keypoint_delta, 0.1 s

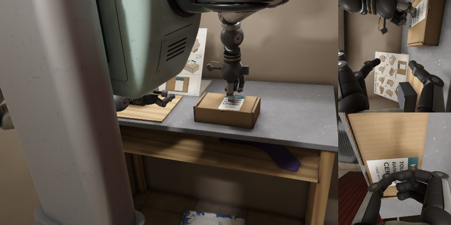R 186 514 1094, 1 100 4, 40 -4 92, 0, tips 0 2 143, 23 11 108, 0 11 108, -23 11 108. L -33 425 1055, 68 16 72, -7 99 -16, 66, tips 0 43 145, 23 -103 129, 0 -41 147, -23 -102 130. Base. Camera 594, -4 45 89, 100 9 0

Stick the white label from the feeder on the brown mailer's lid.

R502506501499500500499500500t500502500i500500500m500501500r500500500 L501501500500504501500495502t500500500i500500500m500500500r500501500 B500500500
